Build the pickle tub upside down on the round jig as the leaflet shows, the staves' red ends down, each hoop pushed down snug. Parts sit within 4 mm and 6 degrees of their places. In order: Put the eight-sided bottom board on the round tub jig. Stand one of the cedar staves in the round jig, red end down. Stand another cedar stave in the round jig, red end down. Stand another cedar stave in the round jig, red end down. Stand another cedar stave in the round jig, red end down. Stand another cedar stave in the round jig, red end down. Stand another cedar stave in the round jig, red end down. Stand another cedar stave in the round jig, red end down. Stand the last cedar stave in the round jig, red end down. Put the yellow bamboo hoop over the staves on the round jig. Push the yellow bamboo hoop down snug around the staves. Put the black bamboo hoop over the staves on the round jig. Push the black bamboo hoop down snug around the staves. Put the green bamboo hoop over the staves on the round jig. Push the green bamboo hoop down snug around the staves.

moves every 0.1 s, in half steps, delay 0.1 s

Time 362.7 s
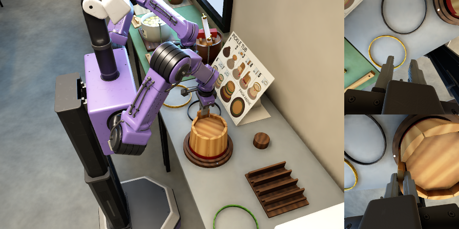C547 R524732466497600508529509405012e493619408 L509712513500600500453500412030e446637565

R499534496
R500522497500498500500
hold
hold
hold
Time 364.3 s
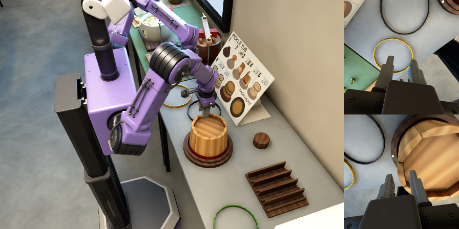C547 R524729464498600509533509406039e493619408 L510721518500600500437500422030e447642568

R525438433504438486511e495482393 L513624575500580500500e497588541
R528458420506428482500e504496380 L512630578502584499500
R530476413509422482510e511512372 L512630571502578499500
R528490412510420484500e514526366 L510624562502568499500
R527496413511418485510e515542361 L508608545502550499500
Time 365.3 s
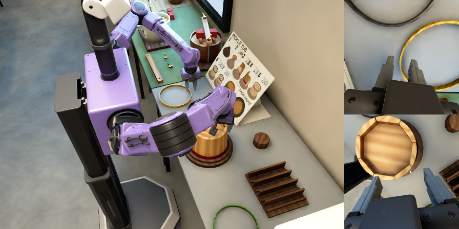C547 R535719431501596527599503488089e495629354 L513762539500600500401500488030e449668578

R518550428516432497504 L500500500
R514546445513448500500
R509534464507466499500
hold
R501506494
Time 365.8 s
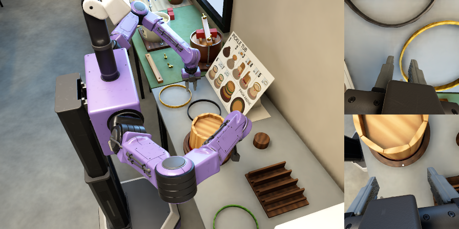C547 R538728418489593535596500529093e495650336 L513762538500600500401500488030e449668578

hold
hold
hold
L500512500
L500526500
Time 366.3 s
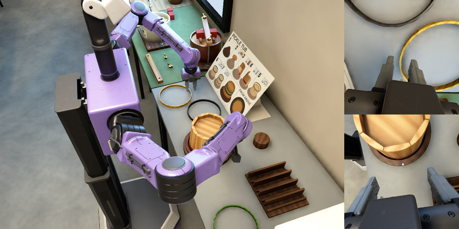C547 R538728418489593534595500530093e495650336 L513762539500600500401500488030e449668578

L500538503
L500542503
L500540503
L498536501
L500524500
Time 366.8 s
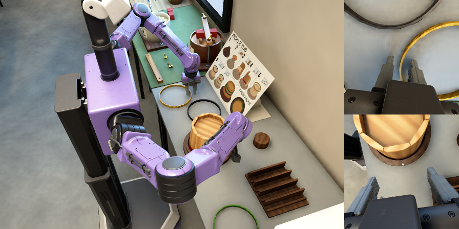C547 R538728418489593534595500530093e495650336 L513769539500600500401500488030e452670577

L500512500
hold
hold
L500500500500500500470
hold
hold
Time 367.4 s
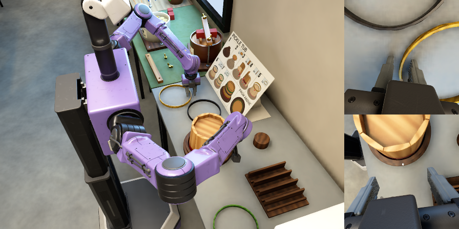C547 R538728418489593534595500530093e495650336 L513772539500600500401500488028e454671577

hold
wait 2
L500480500
L500460497
L502426490500496500500
L507404476500490500500e484466500
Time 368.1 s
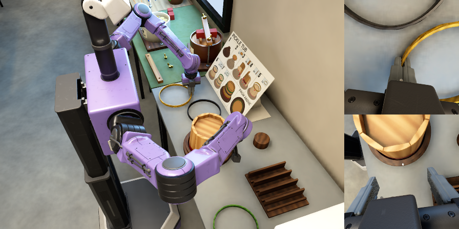C547 R538728418489593534595500530093e495650336 L513769539500600500401500488005e453670577

L519390448500476500500e507450486
L528390417501464502500e537438469
L537394391501454502500e565428449
L543398379500450503500e574424436
L545404372498448501500e574424423
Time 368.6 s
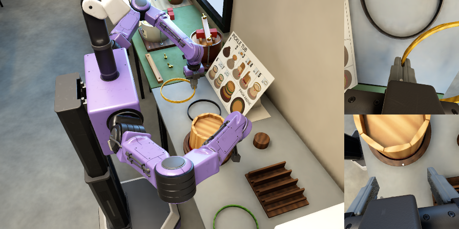C547 R538728418489593534595500530093e495650336 L517747527500600501405501469005e456659573

L544408371497446500500e571426413
L544424368499444498500e569434404
L546442367499444498500e568444394
L544470365500444500500e570460387
L547490368499444498500e567474383
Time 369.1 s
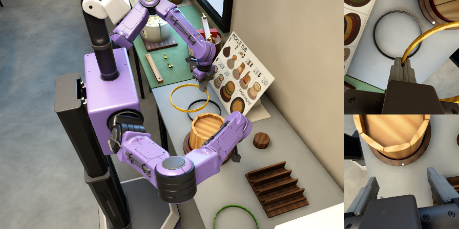C547 R538728418489593534595500530093e495650336 L527729499500600501425500434005e472643554

L543502373497446500500e561488385
L541506383497450500500e552498393
L533506408499460498500e537502413
L523504434499472498500
L515504464499484498500
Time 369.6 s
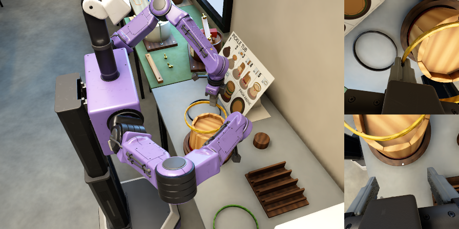C547 R538728418489593534595500530093e495650336 L536728473499600501455500411005e484640530

hold
hold
hold
hold
L498508501
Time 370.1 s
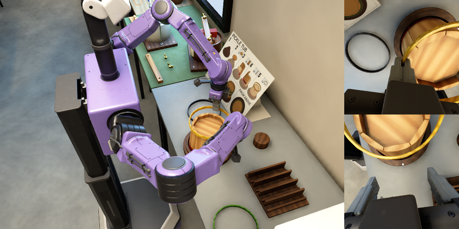C547 R538728418489593534595500530093e495650336 L538729469500600500461500408005e486640525

L497516503
L497524503
L497524503
hold
L500508503500500500513
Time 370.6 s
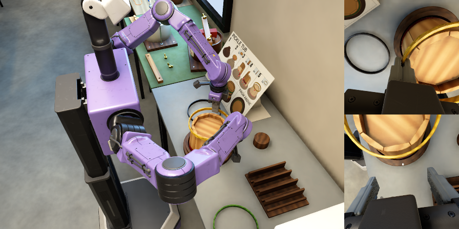C547 R538728418489593534595500530093e495650336 L537732469500600500461500408005e487641525

L500502500
hold
hold
L500498500499502498510
R498502507 L494488499498512494500
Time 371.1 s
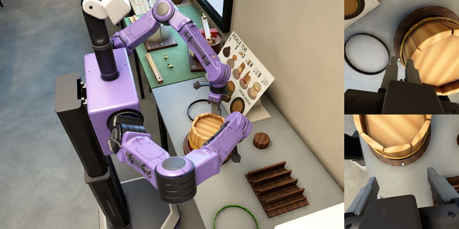C547 R538728418489593534596500530093e495650336 L537733469500600500461500408018e487642525

R496502514 L487480500494526489519
R492504522 L474478500490546485500e476492553
R490504529 L467484501485560479519e475502573
R488504533 L460494499481570477500e473516587
R488504536 L457500499478574477519e474530591
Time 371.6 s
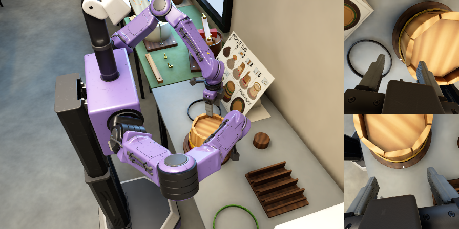C547 R537729421489593534595500530093e497649338 L534730469507600494441500419066e483640533

R488504536 L456504497476574481500e474546594
R490506535 L456502494474572485508
R492506528 L463502496477560488500
R494504521 L472502497482544491500
R496502511 L483502498491526495500
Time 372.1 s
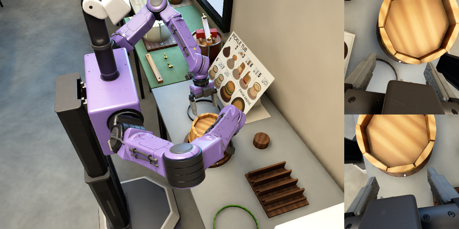C547 R535730428489593534596500530093e501645343 L525730468512595471408500460093e478649552

hold
hold
hold
hold
R500518500 L498516501
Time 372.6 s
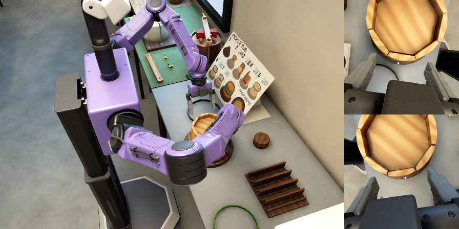C547 R535730429489593534595500530093e502645345 L523730468511593466404501471093e476652555

R500536500 L500536503
R500558497 L500558503498500501500e514528499
R502570496 L501568502e519536498
R501576494 L500574503e521538493
R500576497 L500574503500498500500e519536495
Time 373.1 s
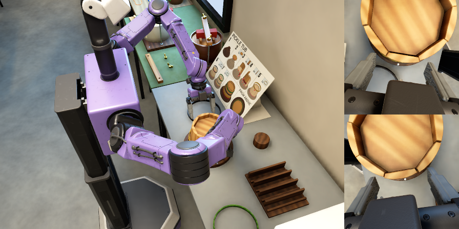C547 R535738429489593535596500530093e505647346 L523738468511593465404500471093e478656555

R500566497 L498566504
R500554497 L498554501
R499542498 L498544501500500500500
R499534498 L500536500
R500532500 L498534501
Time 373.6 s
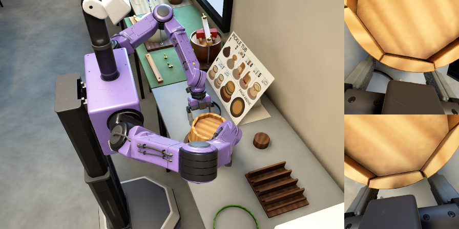C547 R535752429489593534595500530093e510652349 L523752468511593465405500470093e482662554

R498536501 L500534503
R501526502e511512507 L503524500
Re505508503
R501508502499502498500
hold
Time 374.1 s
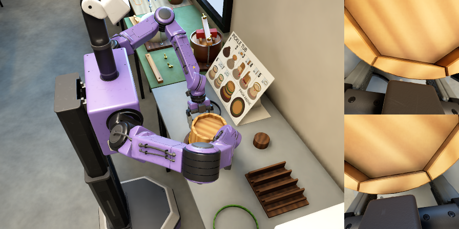C547 R535756428488593535595501530093e512654350 L522757468510593465404499471093e483665553

hold
R506494498500498497500 L499492506502496499500
R512484495500490497500 L494478508502490499500
R528478503500470497500 L479472499502468499500e489458499
R540480514499448498500 L461478488502446499500e496446480
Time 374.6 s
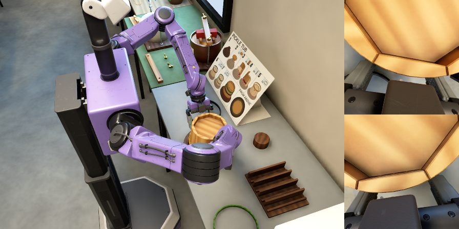C547 R535756428488593534595501531093e511654350 L522756469511593465405499469093e483664553

R546488524499430498500 L450488474502430499500e510444458
R548496533500424500500 L452496467500424500500e520452442
R546498540502422499500 L457498460498422501500e528464433
R541500547502422499500 L463500455498422501500e534478422
R532500551502422499500 L469500450500420500500e539486409
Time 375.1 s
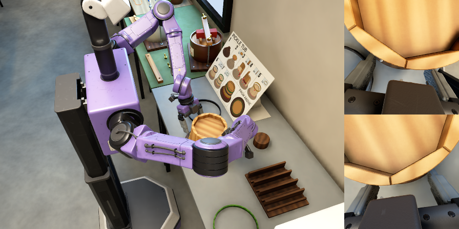C547 R544753433474593524570501571093e519659359 L513753464525593475430500429093e484653545

R523500553500426500500 L474502449500424500500
R514508545500440500500 L483508454500436500500
R507516533500456500500 L492516465498454501500
R500522518500476500500 L499524480498474501500
R498522510 L501526492
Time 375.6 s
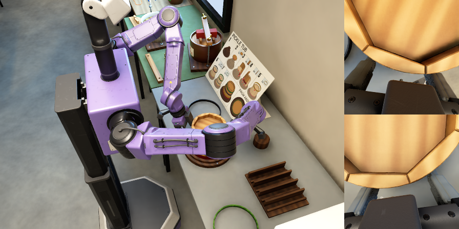C547 R549754443465593509527501596093e527665376 L508754454534593490473500404093e492651526

R497516503
L501514502
R500504500
L503512503503500500500
hold
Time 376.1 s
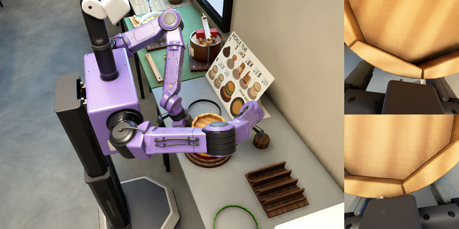C547 R549757444465593507522501597093e527667378 L508756453535593490477498403092e493653524

hold
hold
R507486496 L498494507
R515472490500504500500 L493476511504504502500
R526456471502512499500 L492450522506518501500e476466540
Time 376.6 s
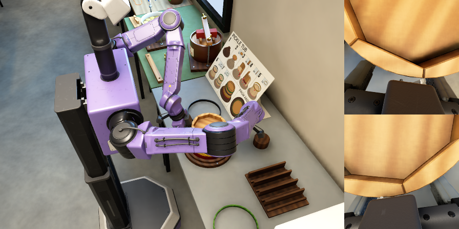C547 R549756444465593507522501597093e527667378 L508756453535593490478498403093e493653524

R529448453502524499500 L491428530503532500500e460460571
R522446433500538500500 L502414543502550499500e443466607
R510448421500552500500 L514410551500564500496e430478625
R495448419498564501500 L527416558503572503500e427500628
R480446423500572500500 L533434566506574508476e434520614
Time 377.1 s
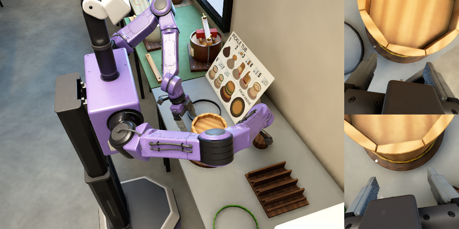C547 R554745432469594516546500589093e523661367 L508740461531593481449499414089e484646540

R468442433498576501500 L524484586514566514500e450538588
R456440443501578502500 L510536606523556522478e471546563
R444442458500576503500e410488403 L494580619532544526500e491546539
R436446473501570502500e412498412 L489598618536536525489e504542517
R439458488498556501500e429504436 L489602603532526520500e514538504
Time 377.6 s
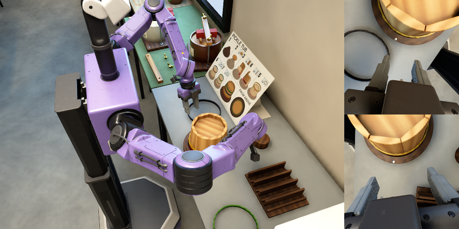C547 R546733419482593531586500550093e506654343 L511742481510598485417499444032e474653559

R450470499498540501500 L491596580527518514500e520536496
R471484503498522501500 L494580552518512509500e519532495
L497560528e518526490
L500536510504502502500e512516493
Le506508498
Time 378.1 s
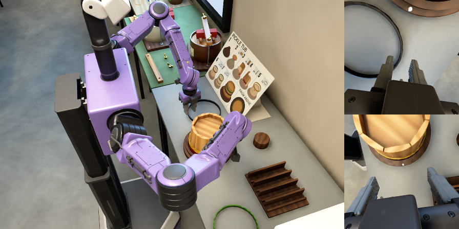C547 R538728418490593534596500529093e496655334 L510760495500600499411499454032e477661559

hold
hold
R498500501
L500502500
L500512500
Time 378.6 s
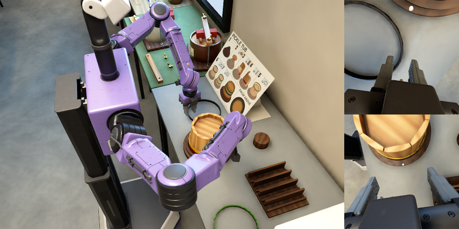C547 R538728418490593534596500529093e496655334 L510761495500600499411499454032e477662559

L498524501502502499500
L498536501
L500542503
L501540502
L501534502
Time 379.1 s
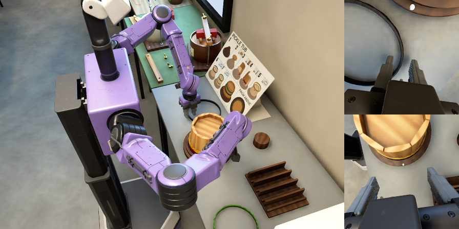C547 R538728418490593534596500529093e496655334 L510767495500600500411500455032e479664558

L500522500
hold
hold
hold
L500500500500500500468
L500500500
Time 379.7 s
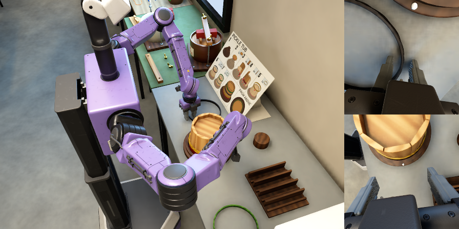C547 R538728418490593534596500529093e496655334 L510771495500600500411500455032e481667557

hold
hold
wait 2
L500482500e494494505
L500462500e486482511
L500432500e477464513
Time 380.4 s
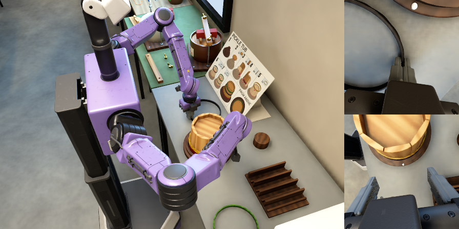C547 R538728418490593534596500529093e496655334 L510771495500600500411500455004e481667557

L500410500e472450513
L500392500e465440514
L500382497500502500500e462438511
L500376487500512500500e466440502
L501372473501524502500e474442493
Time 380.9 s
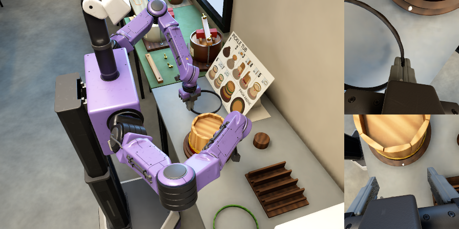C547 R538728418490593534596500529093e496655334 L510752495501600500411500455004e474656560

L502380449501544502500e494452477
L503396428501560502500e515462462
L503428412500574500500e536480449
L505460405500578500500e549498444
L504488404500580500500e557514440
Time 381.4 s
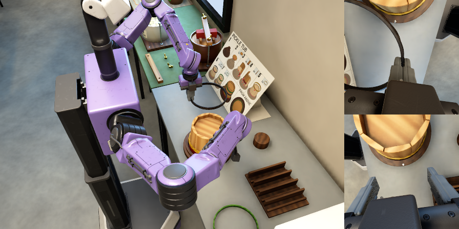C547 R538728418490593534596500529093e496655334 L510728484500600501401500486004e473647555

L503504407500578500500e558524439
L502510415499572498500
L503510425497564500500
L501508442497548500500
L501506460499534498500
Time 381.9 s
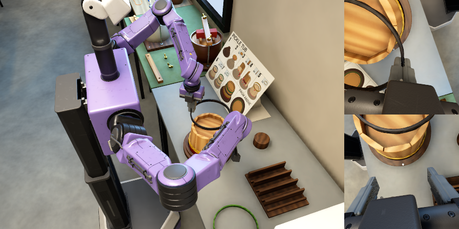C547 R538728418490593534596500529093e496655334 L511727465500600501409500541004e485650542

L501504479499518498500
hold
hold
hold
L500510500
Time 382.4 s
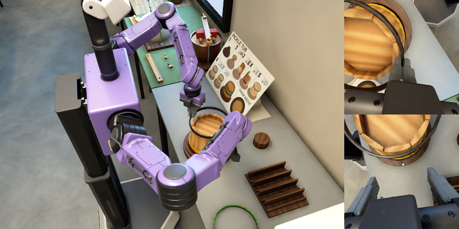C547 R538728418490593534596500529093e496655334 L511728460501600500416501554004e488652538

L498520501
L498528501e508520501
L498528501
hold
L500510500500500500513
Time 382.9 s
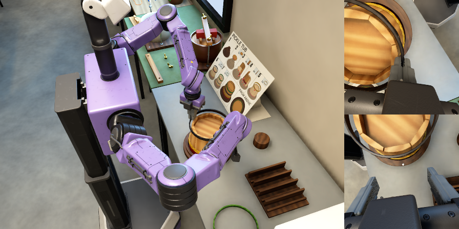C547 R538728418490593534596500529093e496655334 L511733460500600500416501554004e489655538

hold
L500500500
hold
L501498502500498500510
R498500504 L505490503497488503500
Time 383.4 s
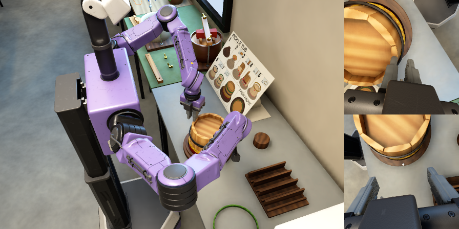C547 R538728418490593534596500529093e496655334 L511733460500600500416501554027e489655538

R496502511 L510480510491474505519
R494504521 L518478516484456508500
R490506529 L525484521475440510519e475508552
R490506535 L532494523471430509500e472516560
R491506536 L535500523469426507519e468522565
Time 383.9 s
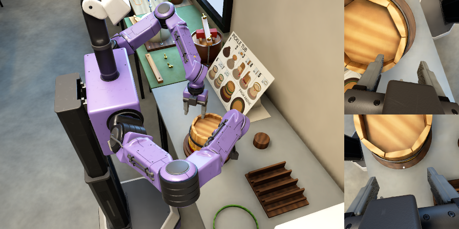C547 R537729421489593534596500529093e497653336 L515730462497599489404501529065e486655543

R490506535 L535504523468426503500
R488506533 L533504522469428500508
R490504526 L530502517475440498500
R492502519 L523500515480456498500
R496500511 L515500509489474499500
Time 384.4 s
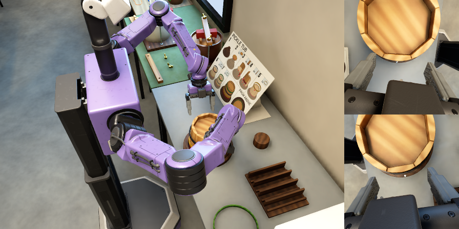C547 R535730429490594534596500529093e501650341 L522730467507595468402500478092e479658555

hold
L502500499
R500500500
hold
R500502500 L500502500
R500516500 L500514500
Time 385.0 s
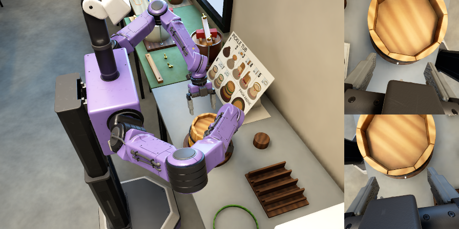C547 R535730429490593534596500529093e502649342 L523731468510593466405499470092e477658557

R500532500 L500532500e507518499
R500552500 L499550498502502499500e512526498
R500562500503500500500 L499560498e515530496
R501558502 L499556498e512526498
R500548500 L498548501
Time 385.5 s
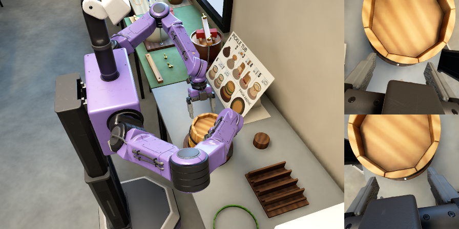C547 R535737430489593534596500529093e505651343 L523738467510593466404500471092e479662557

R500536500 L500538500
R500530500 L498534501
R500528500 L498532501
R500528500 L500536500
R503520500 L500530500
